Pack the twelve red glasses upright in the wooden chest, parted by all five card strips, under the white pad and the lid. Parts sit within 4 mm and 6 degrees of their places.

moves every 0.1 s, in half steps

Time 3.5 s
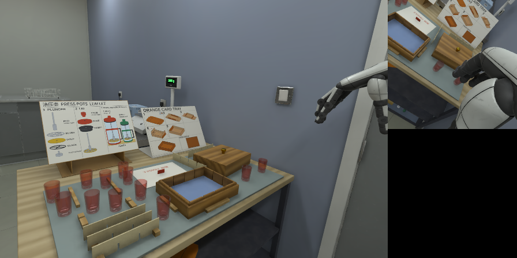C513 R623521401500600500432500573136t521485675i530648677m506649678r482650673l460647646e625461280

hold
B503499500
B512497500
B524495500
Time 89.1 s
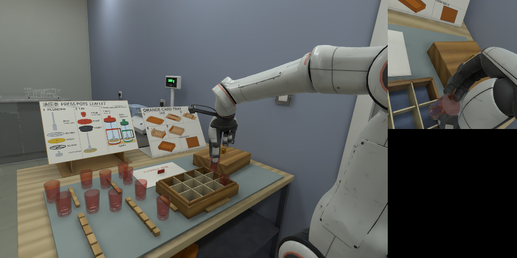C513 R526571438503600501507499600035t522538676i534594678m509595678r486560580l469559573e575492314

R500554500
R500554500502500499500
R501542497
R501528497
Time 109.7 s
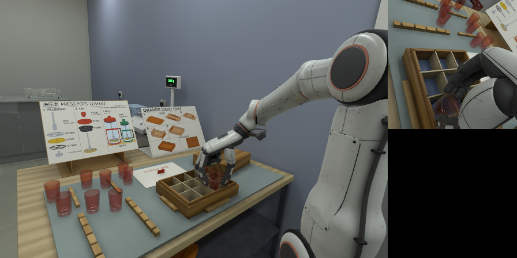C513 R525585419500600500400500506044t521534677i534599678m509600678r486560581l469559573e567491324

Rr500498509l500498505
R500496500r500498508l502497508
R500484500r500499504
R500468500r500500503l500501504
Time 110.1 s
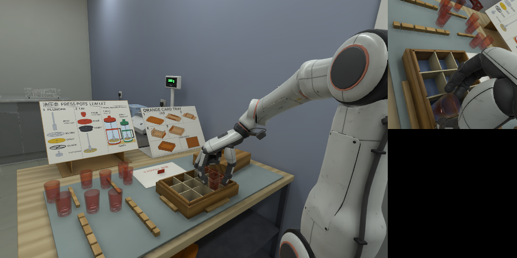C513 R525584419500600500400500506049t521531677i534601678m509602678r486558589l470556581e567491323

R497446499r500500503l500500503
R492430501
R475424507r500500503
R458432514l501499501
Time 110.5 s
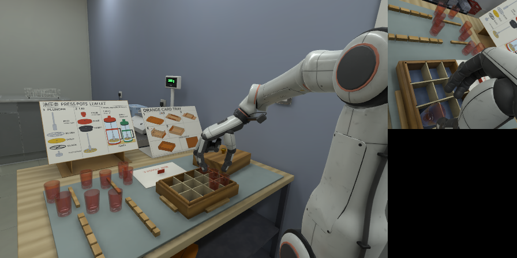C513 R523570419500600501400500506049t521531677i534601678m509602678r486557593l469556584e568491321

R437448521r500500501
R419468524
R407486527
R403496529
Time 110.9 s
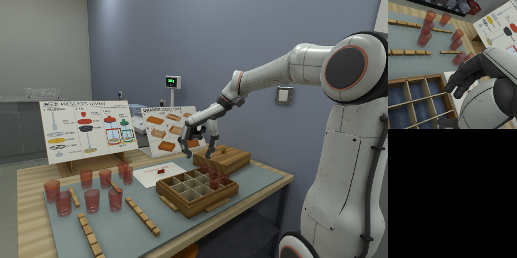C513 R506562424501600500400501506049t521531677i534601678m509602678r486557594l470555585e567491329

R402500529
R402502529
R402502529
R400500530
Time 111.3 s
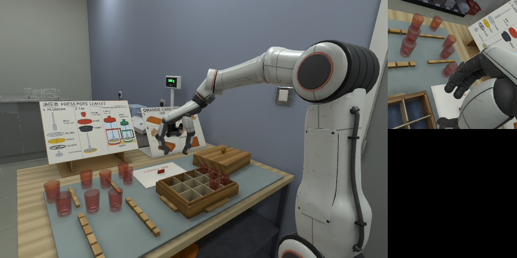C513 R484562431501600499400501506049t521531677i534601678m509602678r486557594l470555585e561492341

R400500530
R402500529
R403500529
R401500528
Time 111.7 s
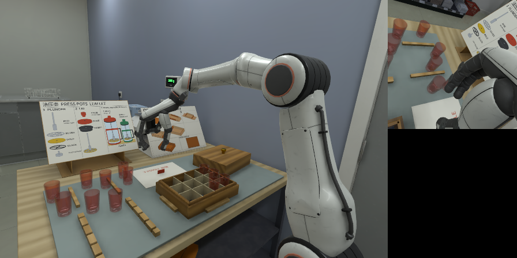C513 R462562437501600499400501506049t521531677i534601678m509602678r486557594l470555585e550496354

R402502529
R403506529
R407520527
R413538526
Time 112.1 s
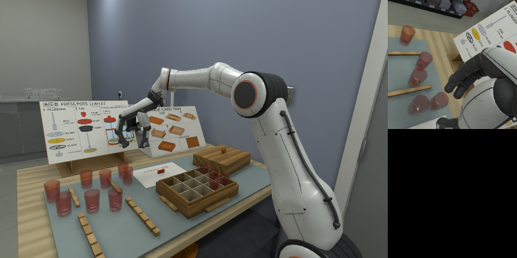C513 R440563444501600499400501506049t521531677i534601678m509602678r486557594l470555585e537505366

R437560521
R462572512
R485560506
R497540503
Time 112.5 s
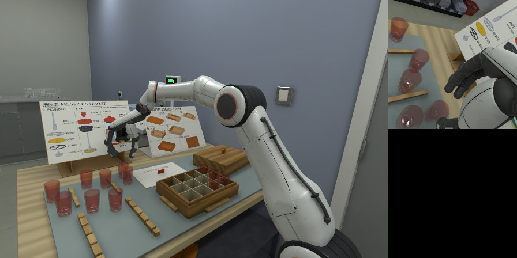C513 R430577447501600499400501506049t521531677i534601678m509602678r486557594l470555585e531511372

R503520501
hold
hold
hold
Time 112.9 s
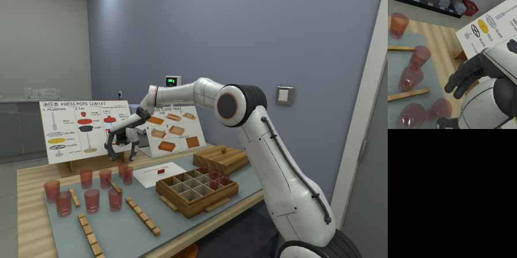C513 R430579447500600500400500506049t521531677i534601678m509602678r486557594l470555585e531511371

hold
hold
R504498498
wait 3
R502506499
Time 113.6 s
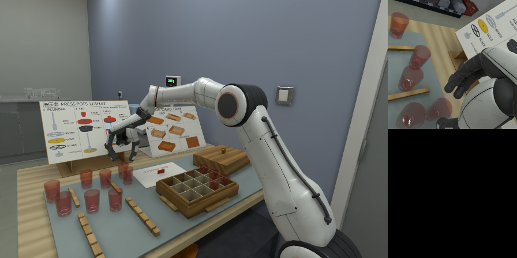C513 R430579447500600500400500506049t521531677i534601678m509602678r486557594l470555585e531511371

R502516499
R502524499
R502524499t500504500i500497500m500497500
R504524498t500506500i500495500m500495500
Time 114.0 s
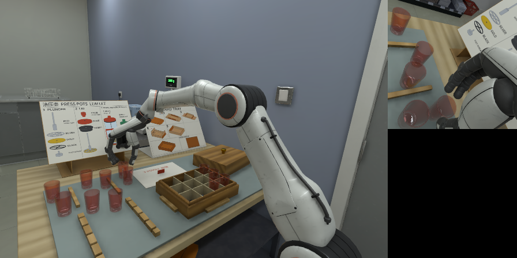C513 R430584447500600500400500506047t521532677i534601678m509601678r486557594l470555585e531511372

R504520498t500506500i500495500m500495500
Rt500505500i500495500m500495500
R502500499t500500499i500495500m500495500
Rt500502499i500499499m500499499
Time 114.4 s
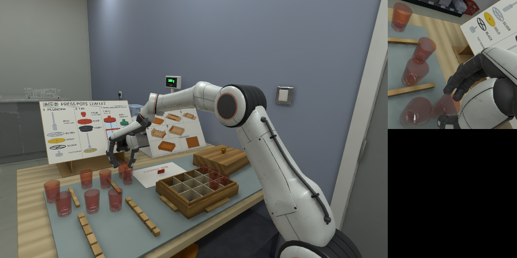C513 R430587447500600500400500506038t521536677i534595678m509595678r486557594l470555585e531511372

Rt501508498i499498499m500498498r500500498l500501498
R502496499t501514497i499497499m500497498r500500496l501500496
R502482499t501514497i499495499m500495498r500500496l501501496
R504466498i499494499r500500496l501501496
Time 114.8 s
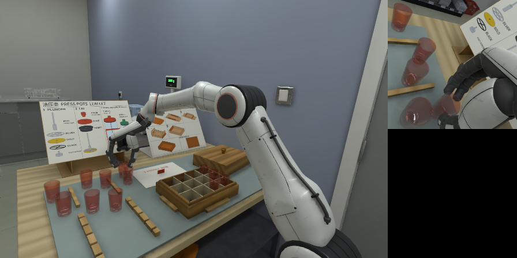C513 R430586447500600500400500506036t521538676i534596678m509595677r486557590l470556581e531511372

R510442498t501511498r500500496l501501496
R518422497r500501496
R532418493r500501496l500501497
R548426490r499501496l500501497
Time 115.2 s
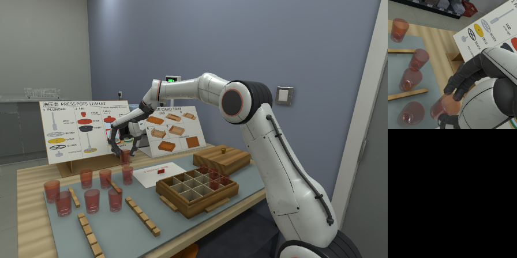C513 R434571446499600500400499506036t521538676i533596678m509595677r486558585l470557577e534508369

R568442486
R586458483499500498500r499501497l500501497
R600476479
R603488477
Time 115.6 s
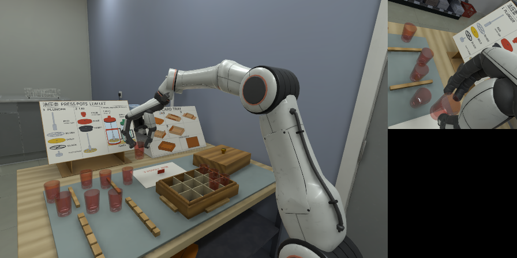C513 R452562443499600501400499507036t521538676i533596678m509595677r486559581l469559573e545500360

R605496476r500502498l500501499
R608498477
R608500477
R608500477
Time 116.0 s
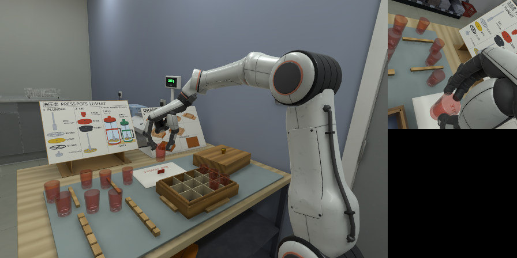C513 R475562438499600501400499507036t521538676i533596678m509595677r486560580l469560572e556494349

R607500476
R607498476
R608500477
R606500478
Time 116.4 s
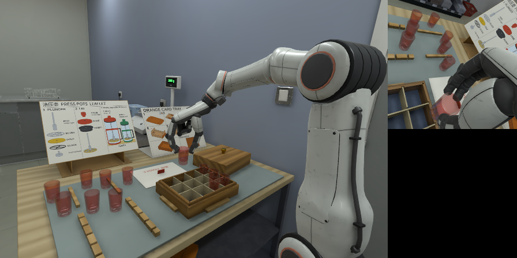C513 R498562433499600501400499507036t521538676i533596678m509595677r486560579l469560572e564491338

R598506480
R588512482
R556522489
R525526493
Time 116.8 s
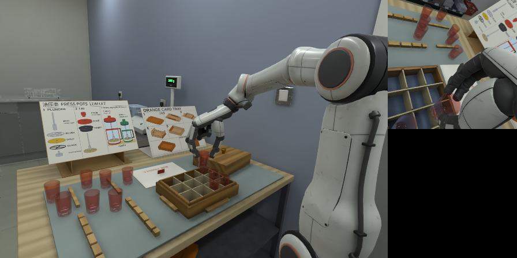C513 R515564429499600501400499507036t521538676i533596678m509595677r486560579l469560572e567491331

R507520497
R502508499t500511498m500495499r500501500
hold
hold
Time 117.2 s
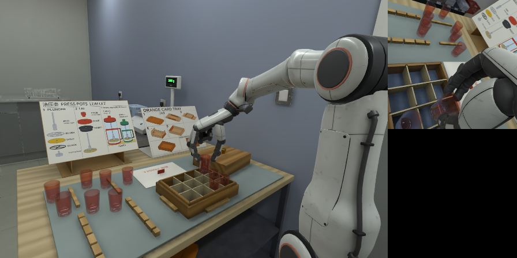C513 R516567429500600500400500506036t521538676i533596678m509595678r486561580l469560572e567491331

hold
hold
hold
R499498498
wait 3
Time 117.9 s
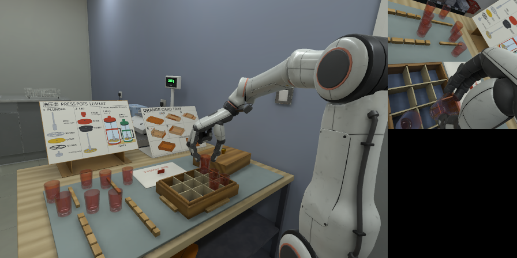C513 R516567429500600500400500506036t521538677i533596678m509595678r486561580l469560572e567491331

R500510500
R501522502498500501500
R501538502
R502546499
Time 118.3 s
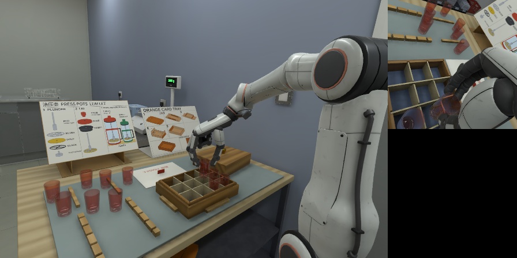C513 R516573429500600499400500506036t521538677i533596678m509595678r486561580l469560572e566491333

R501550497
R502548499
R502540499
R500524500
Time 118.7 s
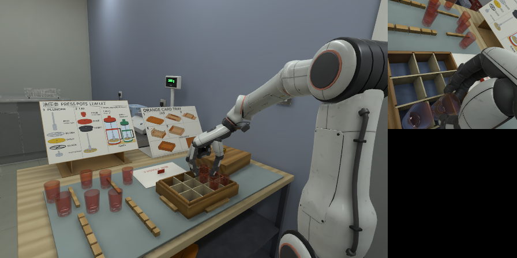C513 R516583429500600499400500506036t521538677i533596678m509595678r486561580l469560572e566491335

R499514498
R501510497
R502506499
hold
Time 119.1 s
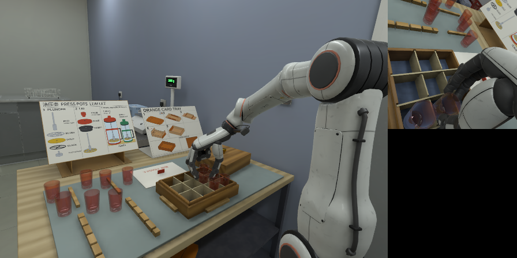C513 R516585429500600499400500506036t521538677i533596678m509595678r486561580l469560572e566491336

hold
hold
Rt500506499i500497499m500497499
Rt499500500i500499500m500499500
R499498498t500499500i500501500m500501500
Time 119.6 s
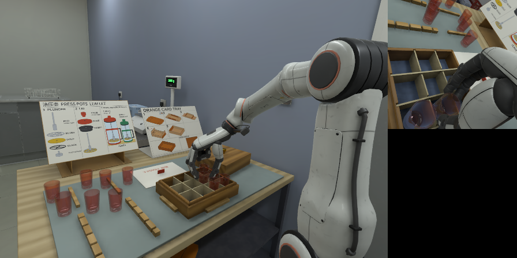C513 R516585429500600499400500506038t521537677i534596678m509596678r486561580l469560572e566491336

Rt500499500i500502500m500502500
Rt500499500i500503500m500503500
R502498499t500498500i500503500m500503500
Rt501495500i500504500m500504500r500499502l501498504
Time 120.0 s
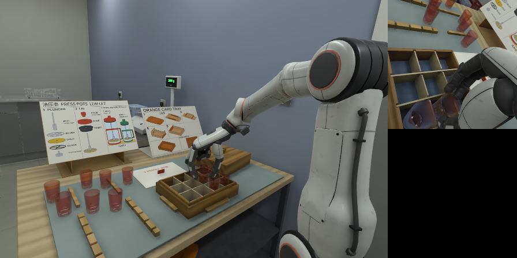C513 R516585429500600499400500506043t521535677i534600678m509599678r486561580l469560572e566491336

Rr500497509l500498504
Rr500499507l501497508
R500492500r500499503l500499505
R500478500r500500503l500500504
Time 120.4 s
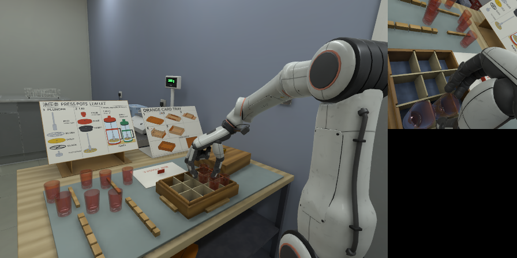C513 R516584429500600499400500506049t521531677i534602678m509602678r486559587l469557580e566491335

R499456498l500500502
R496434500r500500503l501500502
R483422501r500500503l501500502
R466426502l501500502
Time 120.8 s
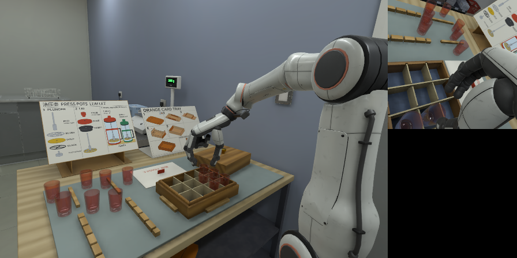C513 R513570429500600500400500506049t521531677i534602678m509602678r486558591l470557583e566491333

R442440503r500499502l500499502
R422460505r500499502l500499501
R407480505
R398490507
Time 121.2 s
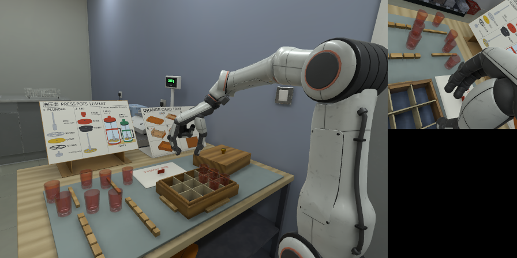C513 R495562431501600499400501506049t521531677i534602678m509602678r486557593l469556584e564491337

R398498507l501500500
R398500507
R398500505
R396500506
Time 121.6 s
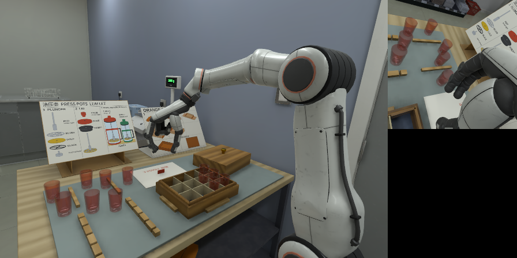C513 R473562432501600498400501506049t521531677i534602678m509602678r486557594l470556584e558493346

R397500508
R397500508
R400510506503500503500
R404528504
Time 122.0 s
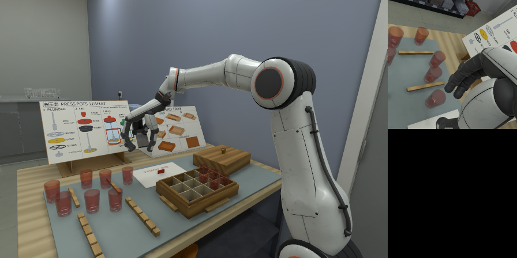C513 R450563434502600499400502506049t521531677i534602678m509602678r486557594l470556584e547497355

R424550505
R450568504
R473568503
R489552500
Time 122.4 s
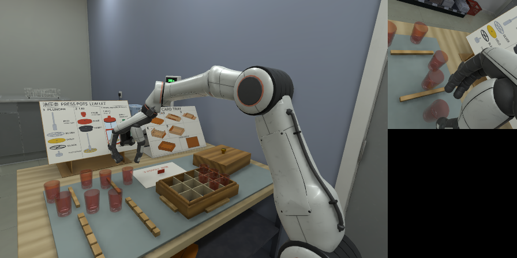C513 R439577434501600499400502506049t521531677i534602678m509602678r486557594l470556584e540502360

R500528500
R504512500
hold
hold
hold
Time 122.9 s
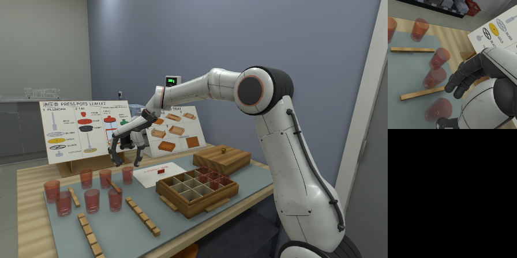C513 R439579434500600500400500506049t521531677i534602678m509602678r486557594l470556584e540502360

hold
hold
hold
R504498498
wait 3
R502506499
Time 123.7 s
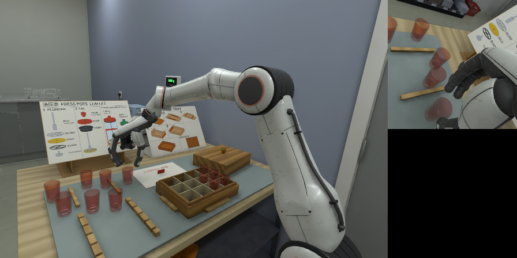C513 R439579434500600500400500506049t521531677i534602678m509602678r486557594l470556584e540501360

R502516499
R502524499
R502526499t500503500i500497500m500497500
R502524499t500506500i500495500m500495500
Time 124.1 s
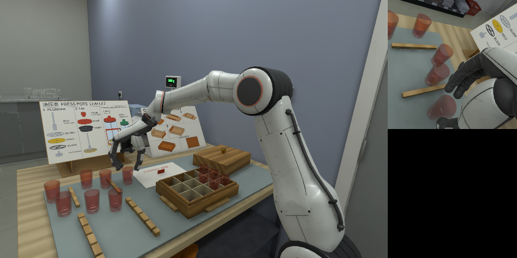C513 R439584434500600500400500506048t522532677i534601678m509601678r486557594l470556584e539502361

R502518499i500495500m500495500
R503508501t500505500i500495500m500495500
Rt500504500i500495500m500495500
R502498499t499500500i500499500m500499500
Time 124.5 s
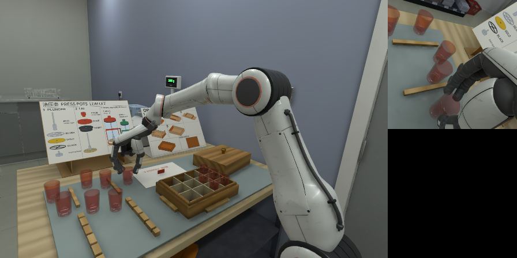C513 R440587435500600500400500506037t522537677i534595678m509595678r486557594l470556584e539502361

Rt500505499i500498499m500498499r500500499
R502496499t501510497i499496498m500497498r500500496l500500497
R502484499t501513497i499494499m500494498l501500496
R504466498i499494499r500500496l501501496
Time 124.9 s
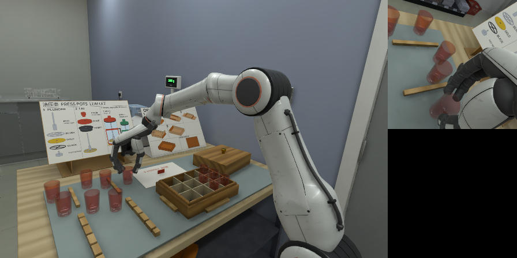C513 R439586435500600500400500506035t522539676i534595678m509595678r486557590l470556582e539502361

R511444500r500500496l501501496
R520428500r499500496
R538426503r499501496l500501497
R559438505r500501496l500501497
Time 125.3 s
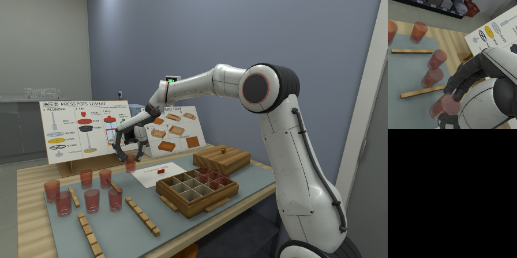C513 R444572435500600500400500506035t522539676i534595678m509595678r486557585l470557577e543500358

R579458507
R596474506r500501496l500501497
R605488507
R605496507
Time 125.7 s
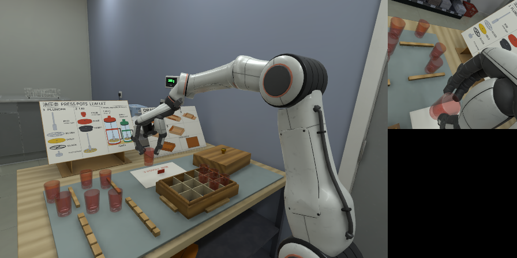C513 R463566436499600501400499506035t522539676i534595678m509595678r486559581l469559574e552495352

R605500507r499502499l500501499
R608500508499500498500
R607500506
R605500507
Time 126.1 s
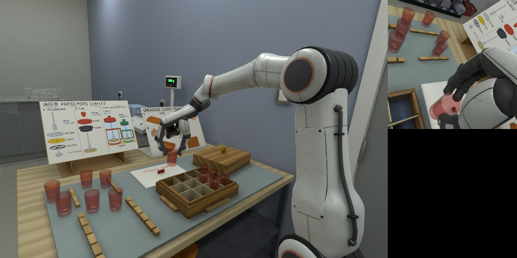C513 R486566438498600501400498507035t522539676i534595678m509595678r486560580l469560573e560493346

R599500507
R589500505
R567504504
R540506502
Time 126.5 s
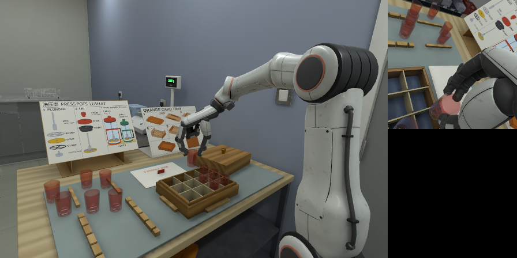C513 R505566440499600501400499507035t522539676i534595678m509594678r486560580l469560573e564492343

R518504501
hold
R502500499
hold
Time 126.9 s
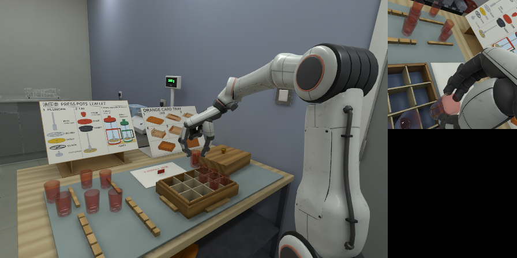C513 R507567440500600500400500506035t522539676i534595678m509594678r486560580l469560573e564492343

hold
hold
R500508500
R500522500
R500538500498500501500
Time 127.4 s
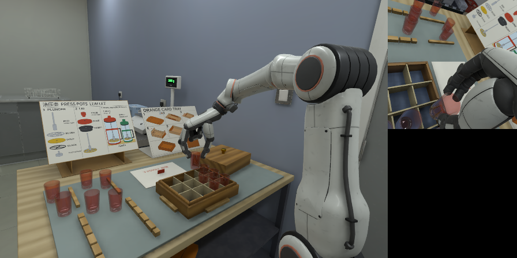C513 R507569440500600500400500506035t522539676i534595678m509594678r486560580l469560573e564492343

R501548497
R502552499
R502548499
R501536497
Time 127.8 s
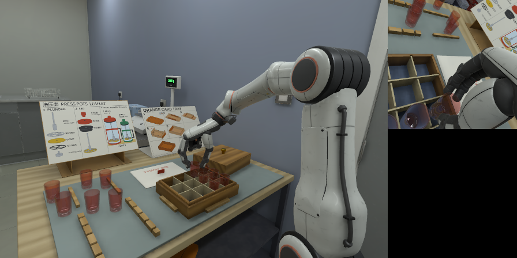C513 R507580440500600499400500506035t522539676i534595678m509594678r486560580l469560573e563493346

R501524497
R502516499
R502512499
R501506497
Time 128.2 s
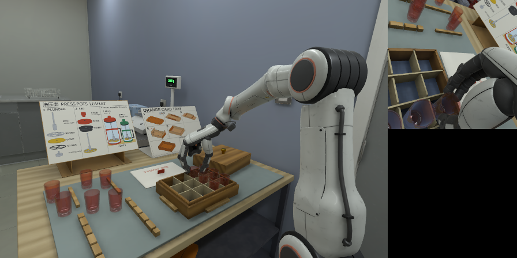C513 R507585440500600499400500506035t522539676i534595678m509594678r486560580l469560573e563493347

hold
hold
hold
Rt501509498i499495499m500496498r500501499
R500496500t500503500i500498500m500499500
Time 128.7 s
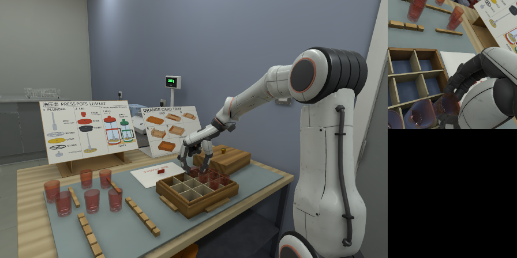C513 R507585440500600499400500506035t522538676i534595678m509595678r486561580l469560573e563493347

Rt500499500i500501500m500501500r500499500
Rt500499500i500501500m500501500r500499500
Rt500498500i500502500m500502500
Rt500498500i500503500m500502500
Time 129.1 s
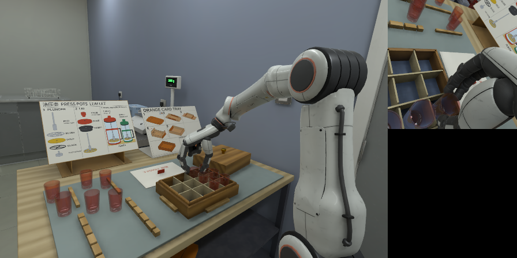C513 R507585440500600499400500506040t521536677i534597678m509597678r486560580l469560573e563493347

Rt500495500i500505500m500505500r500500502l500499502
Rr500499505l500500504
Rl500499505
R502496499r500498509l501497508
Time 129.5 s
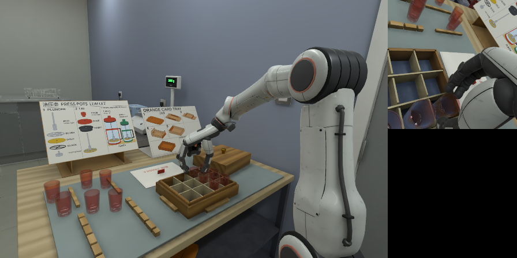C513 R507585440500600499400500506048t521532677i534602678m509601678r486558585l468558577e563493347

R502484499l502497505
R499468498r500499506l501498504
R497444497r500500503l501500502
R491426495r500500502l500500502
